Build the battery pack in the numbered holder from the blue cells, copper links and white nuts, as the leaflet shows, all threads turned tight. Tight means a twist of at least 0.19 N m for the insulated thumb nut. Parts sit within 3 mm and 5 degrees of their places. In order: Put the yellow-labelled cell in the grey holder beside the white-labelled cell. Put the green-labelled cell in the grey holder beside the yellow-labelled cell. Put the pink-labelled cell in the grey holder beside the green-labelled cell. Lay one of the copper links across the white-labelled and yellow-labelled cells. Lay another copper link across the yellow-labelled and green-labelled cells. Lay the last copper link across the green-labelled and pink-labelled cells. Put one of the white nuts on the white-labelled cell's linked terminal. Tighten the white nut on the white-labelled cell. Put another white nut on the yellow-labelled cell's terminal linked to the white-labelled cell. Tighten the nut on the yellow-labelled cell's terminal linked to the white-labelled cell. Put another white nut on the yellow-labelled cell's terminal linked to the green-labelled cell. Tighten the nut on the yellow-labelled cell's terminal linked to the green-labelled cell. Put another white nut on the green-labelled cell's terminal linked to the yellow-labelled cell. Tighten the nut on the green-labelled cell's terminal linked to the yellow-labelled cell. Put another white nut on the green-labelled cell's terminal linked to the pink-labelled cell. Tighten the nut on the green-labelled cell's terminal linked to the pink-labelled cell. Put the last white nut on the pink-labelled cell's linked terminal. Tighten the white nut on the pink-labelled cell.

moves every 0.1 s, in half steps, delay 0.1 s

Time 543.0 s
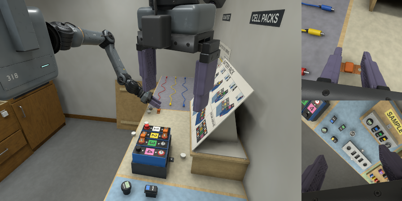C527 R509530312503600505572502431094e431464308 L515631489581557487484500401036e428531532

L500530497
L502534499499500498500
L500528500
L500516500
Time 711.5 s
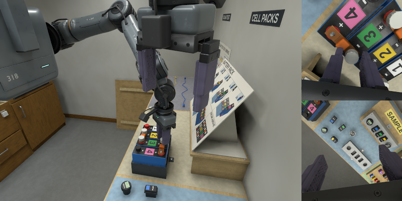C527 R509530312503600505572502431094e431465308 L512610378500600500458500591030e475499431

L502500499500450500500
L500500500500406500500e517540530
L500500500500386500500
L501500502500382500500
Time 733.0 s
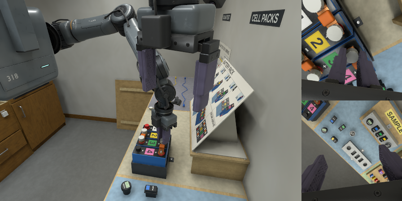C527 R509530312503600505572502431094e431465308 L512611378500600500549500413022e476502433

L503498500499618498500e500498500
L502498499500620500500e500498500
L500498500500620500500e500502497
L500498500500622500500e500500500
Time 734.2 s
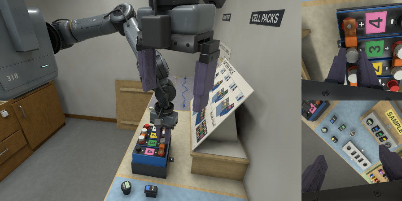C527 R509530312503600505572502431094e431465308 L512610378500600500424500565023e476500432

L502500499500572500500
hold
hold
hold
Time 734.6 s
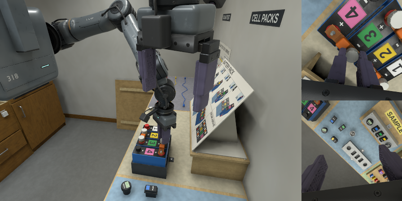C527 R509530312503600505572502431094e431465308 L512610379500600500458500591022e475498430

L500498500500502500510
hold
hold
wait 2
L500500500
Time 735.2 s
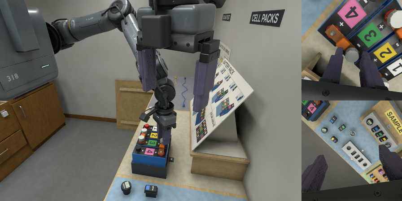C527 R509530312503600505572502431094e431465308 L512610378500600500458500591032e475498430

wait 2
L499476506500498500506
L498454514500496500500
L497452544500488500500
L492466573500480500500
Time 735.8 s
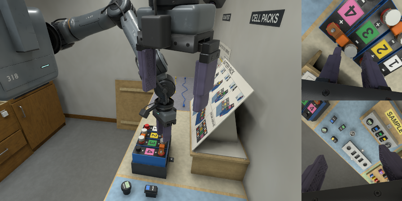C527 R509530312503600505572502431094e431465308 L512605380500600500457500590038e474494433

L491486594500476500500e514490601
L492506602500472500500e517518614
L490520606501470502500e512528611
L490526603501472502500e504532604
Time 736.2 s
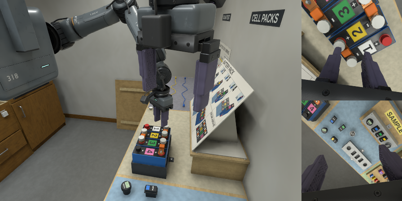C527 R509530312503600506572502431094e431465308 L510602399501600500441501581038e476491453

L490530600500474500500e497534602
L490534600500472500500e491532594
L490534600500472500500e485540594
L492534602500472500500
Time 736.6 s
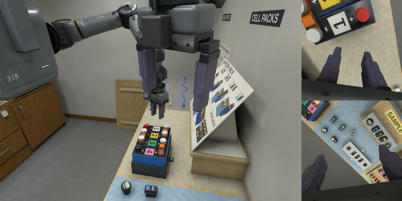C527 R509530312503600506572502431094e431465308 L508608421500600500426500567038e476498475

L490534603500472500500e472538589
L492532599500474500500e466538586
L490532600500474500500e461532580
L490534600501472502500e459538574
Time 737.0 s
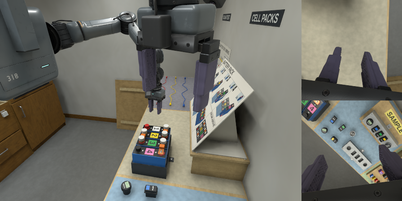C527 R509530312503600506572502431094e431465308 L505615443500600500413501550038e469507495

L490534600501472502500e455536572
L492534602500472500500e451532567
L492532602500472500500e449534561
L490534600500474500500e452526552
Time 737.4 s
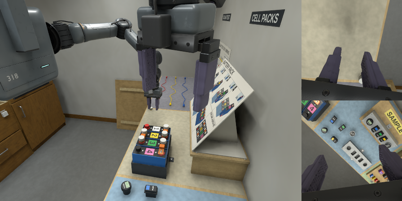C527 R509530312503600505572502431094e431465308 L503623465500600500405500530038e459515511

L490532600502474499500
L494530595502474499500
L492526576500478500500
L494518553500486500500
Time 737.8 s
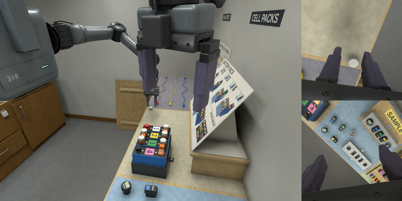C527 R509530312503600505572502431094e431465308 L500631489500600500400500508038e448520522

L498508527500492500500
L501502507
hold
L500500500
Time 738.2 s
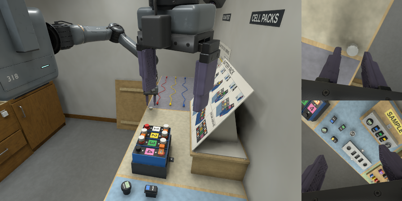C527 R509530312503600505572502431094e431465308 L500632494500600500400500503038e446520523

L500502500
L498514501
L498526501500502500500
L497530500
L497528500
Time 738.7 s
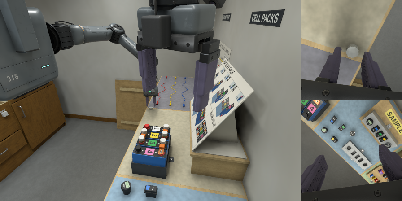C527 R509530312503600505572502431094e431465308 L500635495500600500400500504038e447521522

L500516500
hold
hold
L500500500502500499479
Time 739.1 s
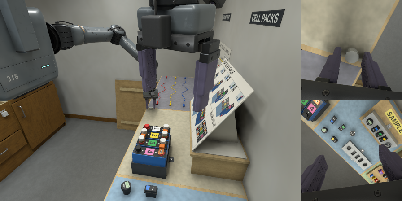C527 R509530312503600505572502431094e431465308 L500639495500600500400500504038e448523521

hold
L500500500500500500500
hold
hold
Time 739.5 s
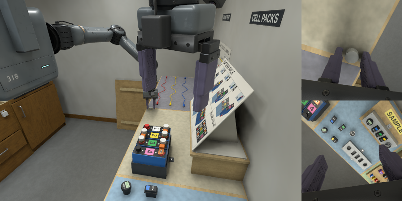C527 R509530312503600505572502431094e431465308 L500639495500600500400500504027e448523521

hold
hold
L500500500500500500492
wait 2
L501474489500490500500
L503450475500474500500
L506440447500446500500
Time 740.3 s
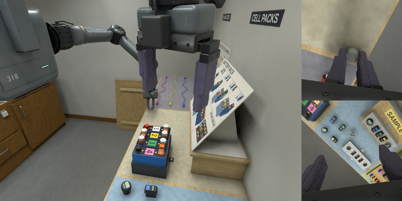C527 R509530312503600505572502431094e431465308 L499637494500600500400500501022e448522522

L505444419500420500500e520482484
L505450404500406500500
L507456400500400500500
L504464397498396501500
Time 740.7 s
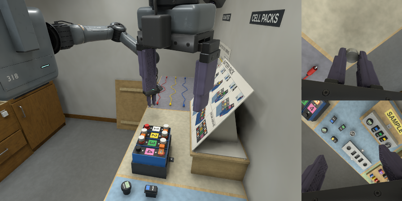C527 R509530312503600505572502431094e431465308 L501624478501600500414501449022e451519519

L506468395498394501500
L506470395498392501500e550498444
L507470394500392500500e551494436
L509470396500394500500
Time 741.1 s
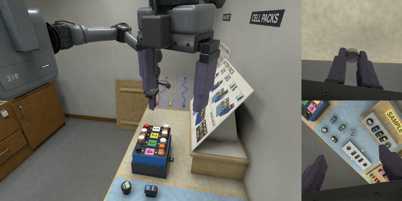C527 R509530312503600505572502431094e431465308 L503616452500600500486500401022e464519505

L506472395500392500500
Re501500502 L505472394498392501500e543484419
L506470393498392501500e542450408
L509468396500394500500e535438400
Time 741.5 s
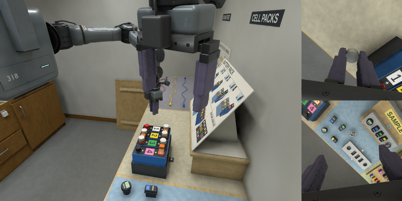C527 R509530312503600505572502431094e431465308 L504611432500600500553500415022e472518493

L509470396500394500500e528454401
L506472395500392500500e521470404
L507472394500392500500e514474402
L505474394498392501500e508482401
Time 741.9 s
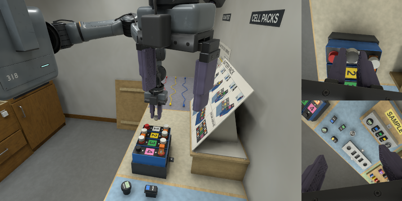C527 R509530312503600505572501431094e431465308 L506604409500600500598500480022e478507471

L507474394500392500500e502488401
L507482394500390500500e497496397
L505494394500392500500e492510397
L505512401499400498500e488528402
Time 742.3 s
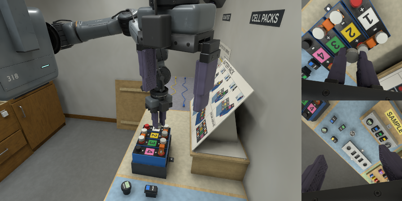C527 R509530312503600505572502431094e431465308 L508599385500600500582500558022e479505448

L505530414499412498500
L505542445499442498500
L503546475500474500500
L501530494500492500500
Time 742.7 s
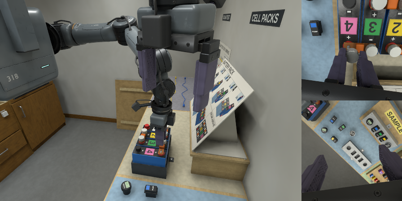C527 R509530312503600505572501431094e431465308 L509604367500600500532500595022e477513430

hold
hold
hold
L502502499500482500500
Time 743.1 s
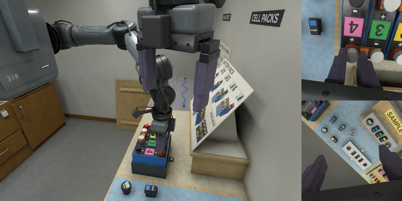C527 R509530312503600505572502431094e431465308 L509608367500600500529500596022e476515428

L503506498500464500500
L502510496498462501500
L502512499500478500500
L500508500500532500500
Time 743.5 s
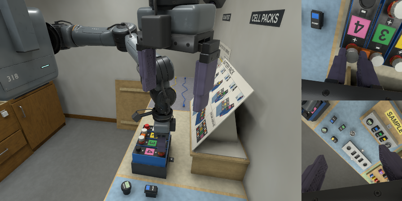C527 R509530312503600505572502431094e431465308 L510609366500600500509500600022e476518428

L500504500500588500500e498478494
L500502500500614500504
L501502502500618500500
L501502502500618500500e494470489
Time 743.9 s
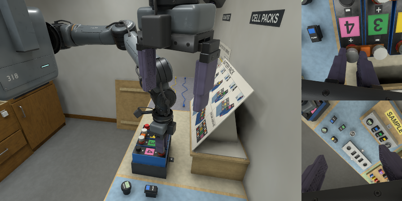C527 R509530312503600505572502431094e431465308 L509610366500600500565500576022e475513426

L501502502500620500500
L501502502500620500500
L502502503500618500500e490468488
L502502503499618498500
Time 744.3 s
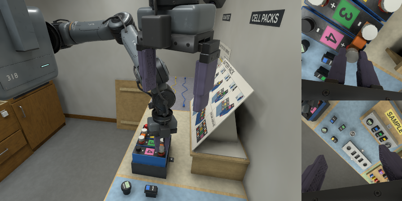C527 R509530312503600505572502431094e431465308 L509610366499600500600501508022e474508424

L504502502499618498500e494482492
L504502502502620499500e498500494
L504502502500620497500e501502502
L504502502499620498500e501502502
